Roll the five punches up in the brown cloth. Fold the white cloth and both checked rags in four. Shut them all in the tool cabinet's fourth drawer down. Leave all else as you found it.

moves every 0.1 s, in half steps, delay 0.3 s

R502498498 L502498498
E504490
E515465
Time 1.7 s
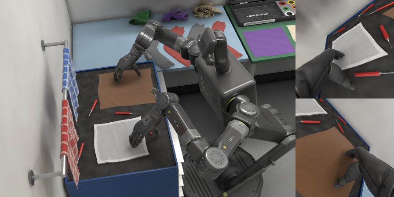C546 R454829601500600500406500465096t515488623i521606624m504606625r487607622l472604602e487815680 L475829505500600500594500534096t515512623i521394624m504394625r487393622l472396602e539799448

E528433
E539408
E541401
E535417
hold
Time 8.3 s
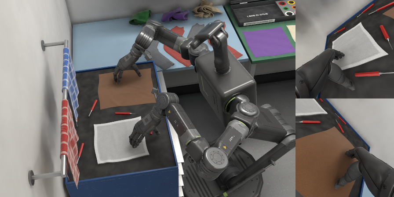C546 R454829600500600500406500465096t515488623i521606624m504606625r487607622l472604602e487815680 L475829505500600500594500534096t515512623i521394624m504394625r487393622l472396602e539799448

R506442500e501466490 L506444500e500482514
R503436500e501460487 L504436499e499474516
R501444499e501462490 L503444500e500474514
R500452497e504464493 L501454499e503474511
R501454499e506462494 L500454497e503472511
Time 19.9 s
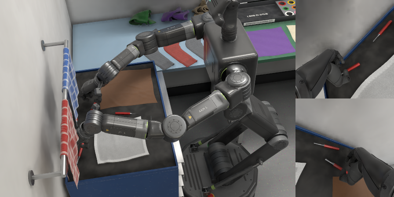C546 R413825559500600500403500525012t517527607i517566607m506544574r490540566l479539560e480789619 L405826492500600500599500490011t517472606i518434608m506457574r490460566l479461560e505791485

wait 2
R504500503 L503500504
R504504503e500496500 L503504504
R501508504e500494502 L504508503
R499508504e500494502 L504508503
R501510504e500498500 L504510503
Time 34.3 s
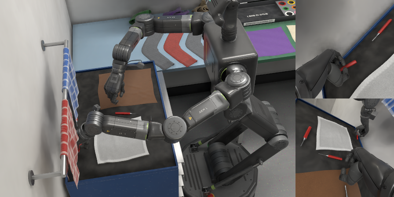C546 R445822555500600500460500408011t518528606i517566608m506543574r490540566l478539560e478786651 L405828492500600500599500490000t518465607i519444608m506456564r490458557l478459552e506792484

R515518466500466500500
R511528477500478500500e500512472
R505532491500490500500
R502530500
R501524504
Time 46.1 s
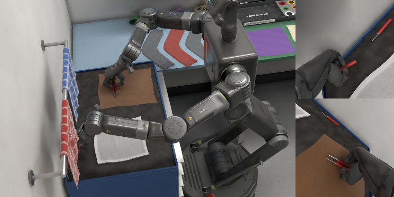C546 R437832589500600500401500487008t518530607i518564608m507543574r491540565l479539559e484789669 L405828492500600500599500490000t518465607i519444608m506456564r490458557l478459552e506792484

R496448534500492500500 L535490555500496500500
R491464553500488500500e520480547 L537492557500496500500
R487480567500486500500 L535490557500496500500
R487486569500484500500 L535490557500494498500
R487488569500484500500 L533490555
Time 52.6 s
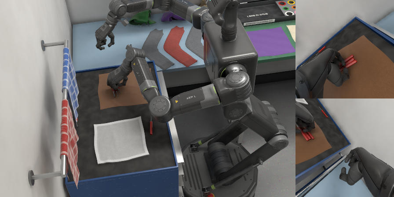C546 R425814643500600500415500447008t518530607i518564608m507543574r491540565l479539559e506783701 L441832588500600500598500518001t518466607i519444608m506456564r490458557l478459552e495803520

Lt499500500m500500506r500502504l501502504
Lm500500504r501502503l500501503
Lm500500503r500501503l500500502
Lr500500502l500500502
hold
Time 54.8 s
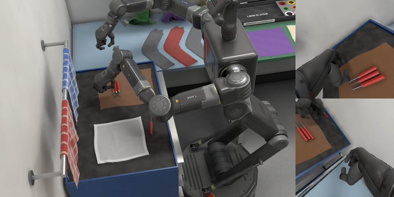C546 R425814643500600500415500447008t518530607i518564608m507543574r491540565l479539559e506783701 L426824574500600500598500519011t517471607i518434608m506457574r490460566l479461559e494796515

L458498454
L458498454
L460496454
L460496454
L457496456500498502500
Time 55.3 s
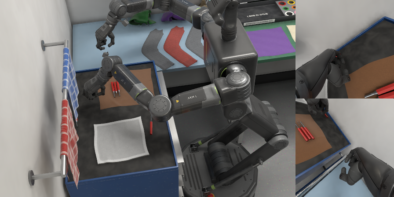C546 R425814643500600500415500447008t518530607i518564608m507543574r491540565l479539559e506783701 L415824563500600500598500521011t517471607i518434608m506457574r490460566l479461559e494794513

L457498456
L457498456
L458498454
L458498454500498500500
L461502459
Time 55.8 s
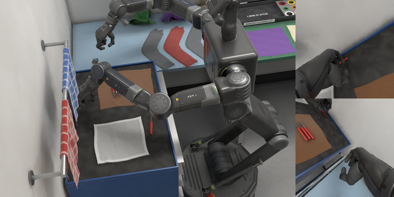C546 R425814643500600500415500447008t518530607i518564608m507543574r491540565l479539559e506783701 L404824553500600500598500522011t517471607i518434608m506457574r490460566l479461559e494791515

L470510466
L479520475
L492524485
L499522494
Li499499500
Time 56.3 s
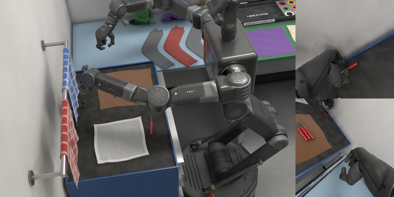C546 R425814643500600500415500447008t518530607i518564608m507543574r491540565l479539559e506783701 L395825544501600500597499522011t517471607i518434608m506457574r490460566l479461559e492787521

L500506498i499498500
hold
hold
L501502496499500504500t500499499
R500498498 L503504496499500510500t500499500
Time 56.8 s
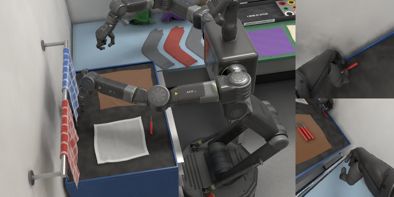C546 R426814643500600500415500447008t518530607i518564608m507543574r491540565l479539559e506783701 L394829543500600500598501522010t518471607i518436608m506457574r490460566l479461559e493788522

L503506496498500512500e507516465
L504506497498500512500
L504510497499498510500
L504514499499498506500
L502514498
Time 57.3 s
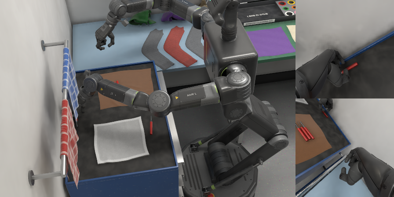C546 R425814643500600500415500447008t518530607i518564608m507543574r491540565l479539559e506783701 L393830543492600498597508522010t518470607i518435608m506457574r490460566l479461559e493791518

L502512500
L502514498i500501500
L500516498
hold
hold
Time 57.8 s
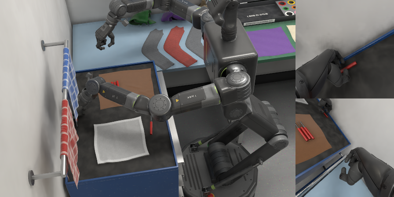C546 R425814643500600500415500447008t518530607i518564608m507543574r491540565l479539559e506783701 L393833543489599498597512523010t518470607i517434608m506457574r490460566l479461559e494794514

hold
L504502499501502496500
L506502501501502494500
L508504501501502492500i500501500
L510504501501502492500
hold
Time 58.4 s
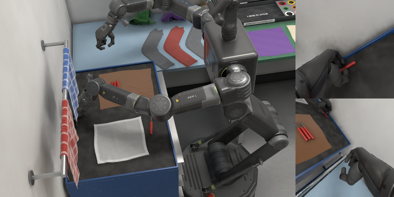C546 R425814643500600500415500447008t518530607i518564608m507543574r491540565l479539559e506783701 L393835542488599498597512523010t518470607i517435608m506457574r490460566l479461559e494795515

hold
Li500502500
hold
hold
hold
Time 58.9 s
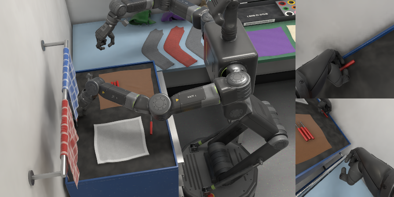C546 R425814643500600500415500447008t518530607i518564608m507543574r491540565l479539559e506783701 L394835543492600498597508521009t518470607i518435608m506457574r490460566l479461559e494794516

Lt500501500i500499501
hold
hold
Li499498500
hold
hold
Li499497500
Li499497501
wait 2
Lt500496501i500504501
Lt500496500
Lt500496500i501505500
Lt500497500i501506499
Li501506499
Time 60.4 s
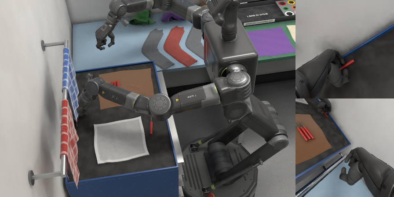C546 R425814643500600500415500447008t518530607i518564608m507543574r491540565l479539559e506783701 L394835543493600498597508521008t517470606i518437608m506457574r490460566l479461559e494794516

Lt500501500i500501499
Lt500500499i500502498r500500499
Lt500498499i500503498m500500497r500500497l500500498
hold
Lt501497499i501504499m500500497r500500497l501500497
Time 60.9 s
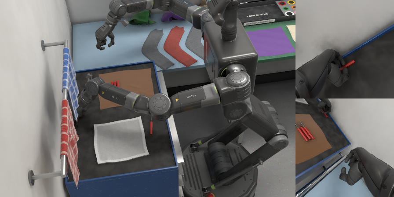C546 R425814643500600500415500447008t518530607i518564608m507543574r491540565l479539559e506783701 L394835543493600498597507521001t517466606i519443608m506457574r490460566l479461559e494794516

Lm500500497r500500497
Lm500500497r500500497l501499498
L502500498t500497499m500500497r500500497l500500498
Lm500500497l500500498
hold
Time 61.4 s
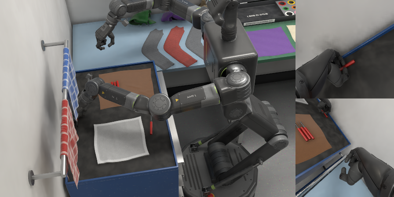C546 R425814643500600500415500447008t518530607i518564608m507543574r491540565l479539559e506783701 L394835543493600498597507521001t518466606i519443608m507456570r490460562l479461556e494794516

Lm500499498r500499499l500499499
hold
hold
Lm500500499r499499499l500499499
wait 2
L504492499
L506486499
L506480499500498500500
L506478499
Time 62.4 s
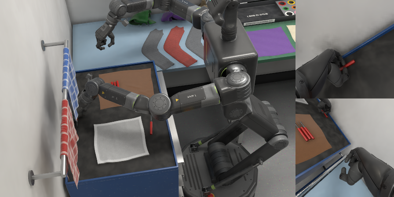C546 R425814643500600500415500447008t518530607i518564608m507543574r491540565l479539559e506783701 L394835543493600498597507521001t518466606i519443608m507456564r490459558l478459552e494794516

L506478499
L506478499
L506478499
L506480499
L504486499
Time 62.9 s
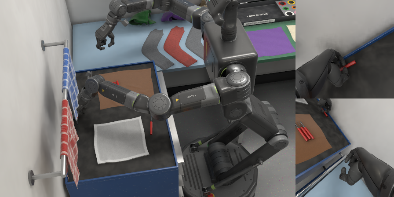C546 R425814643500600500415500447008t518530607i518564608m507543574r491540565l479539559e506783701 L395832543493600498597507522000t518465606i519444608m507456564r490459558l478459552e494793515

L504494499502500498500
hold
L502498498
hold
hold
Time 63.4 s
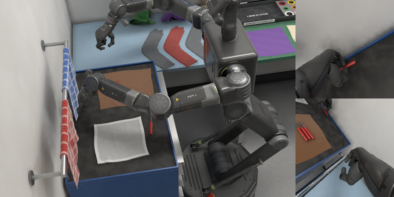C546 R425814643500600500415500447008t518530607i518564608m507543574r491540565l479539559e506783701 L396829543494600499597506522000t518465606i519444608m507456564r490459558l478459552e494792514

hold
L511496508
L518496515
L529496526
L536494533
L539492537500502498500t501496498i500504498r500499499
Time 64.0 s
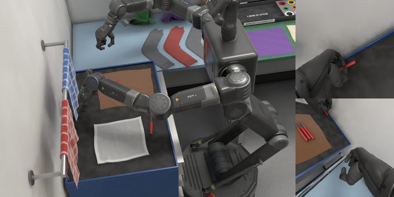C546 R425814643500600500415500447008t518530607i518564608m507543574r491540565l479539559e506783701 L396828544494600499597506522000t518465606i519444608m507456564r490459558l478459552e494792514

L539492537
L539494537
L539494539500502498500
L539494537
L537492537e497498506
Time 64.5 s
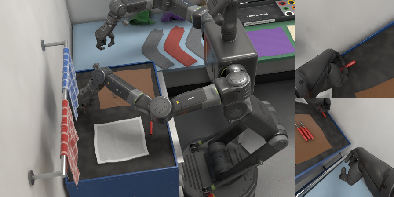C546 R425814643500600500415500447008t518530607i518564608m507543574r491540565l479539559e506783701 L403828552494600499597506522000t518465606i519444608m507456564r490458557l478459552e495794512

L537492537500500498500e497496508
L539492539501502496500
L539494539
L539494539
L539492537
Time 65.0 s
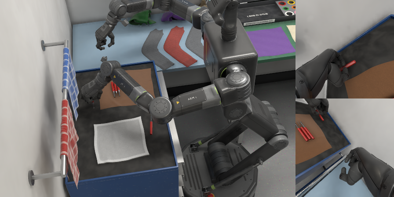C546 R425814643500600500415500447008t518530607i518564608m507543574r491540565l479539559e506783701 L412827561495600499598505521000t518465606i519444608m507456564r490458557l478459552e495795512

L539492537500502498500
L539494537
L537494537
L539494537500500498500
L537492537
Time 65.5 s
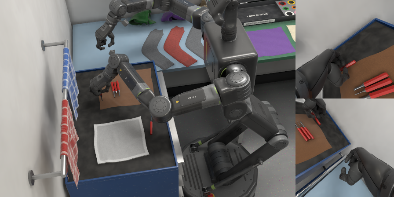C546 R425814643500600500415500447008t518530607i518564608m507543574r491540565l479539559e506783701 L422826572497600499598503519000t518465606i519444608m507456564r490458557l478459552e495796514

L539494539501502496500
L539496539e497496520
L538504535
L532514530
L522526519
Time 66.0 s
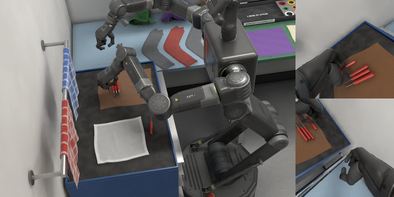C546 R425814643500600500415500447008t518530607i518564608m507543574r491540565l479539559e506783701 L430825581499600499598502519000t518465606i519444608m507456564r490458557l478459552e494797519

L511532508
L504526501
L502520498
L503510496
hold
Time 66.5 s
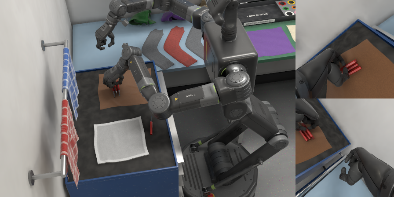C546 R425814643500600500415500447008t518530607i518564608m507543574r491540565l479539559e506783701 L436830587500600499598501518000t518465606i519444608m507456564r490458557l478459552e494799522

hold
hold
Lt500498499i501502499
Lt500500501i500501500
Lt500501500i500499500
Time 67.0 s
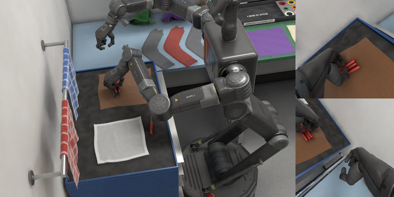C546 R425814643500600500415500447008t518530607i518564608m507543574r491540565l479539559e506783701 L436832587500600499598501518000t518465606i519444608m507456564r490458557l478459552e495801521

Lt500502500i499498500
Lt500503500i500497500
Lt500503500i500497500
Lt500503500i500495499m500501504r500501502l500501502
Li499495500m500500506r500501504l501502503
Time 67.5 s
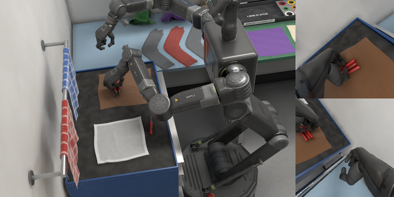C546 R425814643500600500415500447008t518530607i518564608m507543574r491540565l479539559e506783701 L436832587500600499598500518003t518467606i518442608m507456564r490458557l478459552e495801521

Li499497500m500501507l501503503
Lt499500501m500500505l501502503
Lm500500504r500500502l500500502
Lr500500502l500500502
Lr500500502
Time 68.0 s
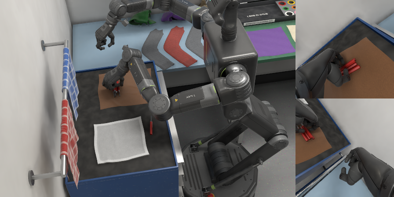C546 R425814643500600500415500447008t518530607i518564608m507543574r491540565l479539559e506783701 L436832587500600499598501518009t518470606i518436608m507457571r490459561l479462555e495801521

Lr500500502l501500502
Lr500500502
Lr500500502l500499501
Ll500499501
L502496498t500502500i500498500r500501501
L502484498
L503468496i500498500
L510452487500502500500
L517448476
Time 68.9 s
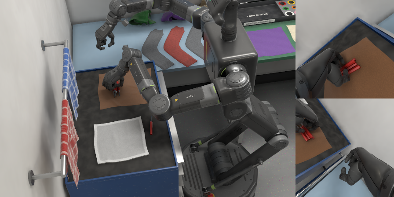C546 R425814643500600500415500447008t518530607i518564608m507543574r491540565l479539559e506783701 L436832587500600499598501518009t517470607i518436608m507456574r490459566l479461560e495801521

L530462458502504500500
L538480444502506500500e509488433
L543494435500506500500e513482419
L543496433500506500500e516486423
L545500435500506498500e521502430
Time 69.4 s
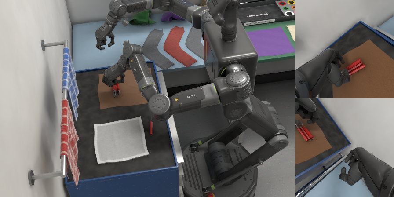C546 R425814643500600500415500447008t518530607i518564608m507543574r491540565l479539559e506783701 L439823583499600500599501517012t517472607i518434608m507456574r490460566l479461560e494798517

L545498437
L545498435500504498500
L545498435500506498500
L545498433500506500500
L545498437500506500500
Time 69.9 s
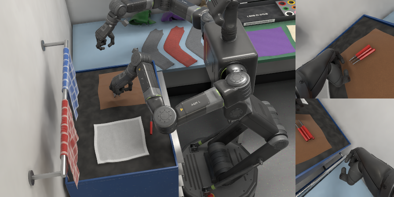C546 R425814643500600500415500447008t518530607i518564608m507543574r491540565l479539559e506783701 L449823568499600500599501512012t517472607i518434608m507456574r490460566l479461560e499797499

L545500435500506500500
L543498437500506498500
L545498435500506498500e551496436
L545498435e555492437
L545498435500506500500
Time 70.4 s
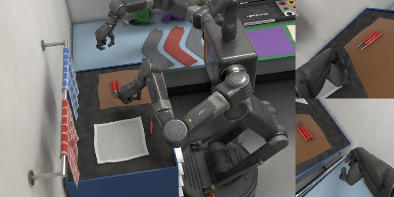C546 R425814643500600500415500447008t518530607i518564608m507543574r491540565l479539559e506783701 L459823553499600500600501507012t517472607i518434608m507456574r490460566l479461560e508799482

L545498435
L543498435500506500500
L543500435500506498500
L543500437500506498500
L542504441500504498500
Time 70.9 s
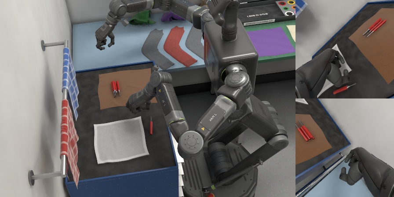C546 R425814643500600500415500447008t518530607i518564608m507543574r491540565l479539559e506783701 L469823539500600500600500503012t517472607i518434608m507456574r490460566l479461560e522798467

L535514452500504500500
L525526467
L512530483
L505528495
L502516500
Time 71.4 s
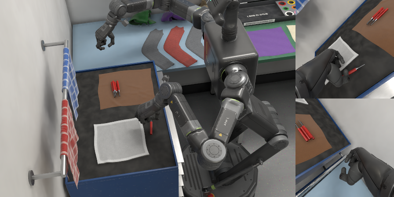C546 R425814643500600500415500447008t518530607i518564608m507543574r491540565l479539559e506783701 L479824523500600500600500499012t517472607i518434608m507456574r490460566l479461560e541796455

L502506500
hold
hold
hold
L502500498
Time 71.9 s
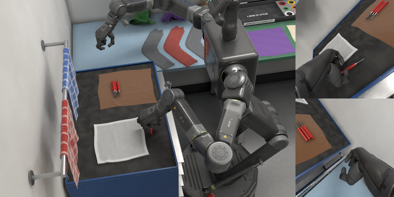C546 R425814643500600500415500447008t518530607i518564608m507543574r491540565l479539559e506783701 L481829521500600500600500498012t517472607i518434608m507456574r490460566l479461560e545798453

L500506500
L502510500
L502512500
L502510498
L502510498
L502512500
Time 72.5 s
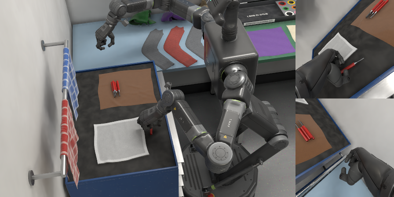C546 R425814643500600500415500447008t518530607i518564608m507543574r491540565l479539559e506783701 L481831521500600501600500498012t517472607i518434608m507456574r490460566l479461560e545798453

L502512500
L502512500
L502508500
hold
hold
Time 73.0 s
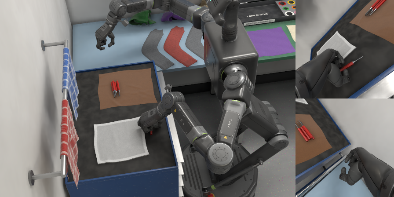C546 R425814643500600500415500447008t518530607i518564608m507543574r491540565l479539559e506783701 L481834521500600500600500498012t517472607i518434608m507456574r490460566l479461560e546799453

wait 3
L502500500
L502502500
hold
L502502498
hold
L502500498498500500500
hold
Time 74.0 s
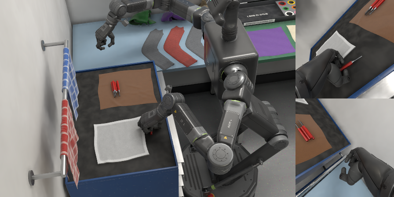C546 R425814643500600500415500447008t518530607i518564608m507543574r491540565l479539559e506783701 L481835521500600501600500498012t517472607i518434607m507456574r490460566l479461560e547800453

hold
Lt500497500i500502501
Lt500495500i500504501
Li500505500
Li500505500
Li501505500
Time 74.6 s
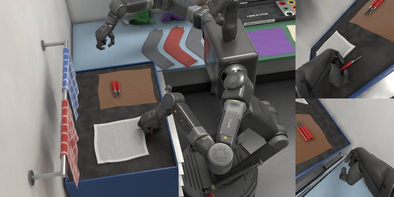C546 R425814643500600500415500447008t518530607i518564608m507543574r491540565l479539559e506783701 L481835521500600500600500498011t517471607i518434607m507456574r490460566l479461560e546800453

Lt500499500i500505500
Lt500498500i500505500
Lt500497500i500505500
Lt500500499i500501499
Lt501497498i501504498m500500498r500499498l500500498
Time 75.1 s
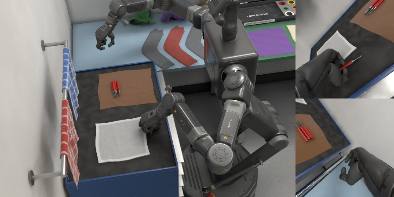C546 R425814643500600500415500447008t518530607i518564608m507543574r491540565l479539559e506783701 L481835521500600500600500498003t517467607i518441608m507456574r490460566l479461560e546800453

L502500500t501496498m500500497r500500497
Lm500500497r500500497l501500497
L502500500m500500497r500500497
Lm500500497r500500497l501499498
Lm500500497r500500497l500500498
Lm500500497r500500497l500500498
